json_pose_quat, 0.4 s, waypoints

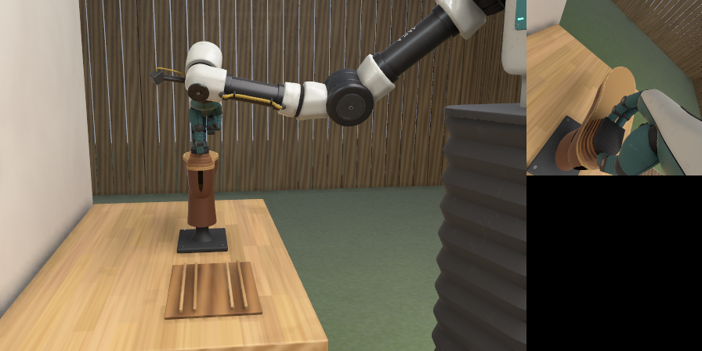R 473 -579 242, -1 -2 -100, -20 -98 2, 45, tips 15 16 124, 24 76 125, 6 76 125, -10 43 55, -22 42 51. Base. Camera 731 650 420, -31 -93 -20, -95 32 0
{"arm": {"position": [0.473, -0.579, 0.242], "rotation": [0.008, 0.995, -0.098, -0.006], "gripper": 0.045, "thumb": [0.015, 0.016, 0.124], "index": [0.024, 0.076, 0.125], "middle": [0.006, 0.076, 0.125], "ring": [-0.010, 0.043, 0.055], "little": [-0.022, 0.042, 0.051]}, "base": [0.000, 0.000, 0.000]}

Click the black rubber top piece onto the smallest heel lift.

{"arm": {"position": [0.474, -0.578, 0.243], "rotation": [0.009, 0.995, -0.098, -0.005], "gripper": 0.050, "thumb": [0.015, 0.013, 0.124], "index": [0.024, 0.080, 0.126], "middle": [0.006, 0.080, 0.125], "ring": [-0.010, 0.044, 0.055], "little": [-0.021, 0.042, 0.051]}}
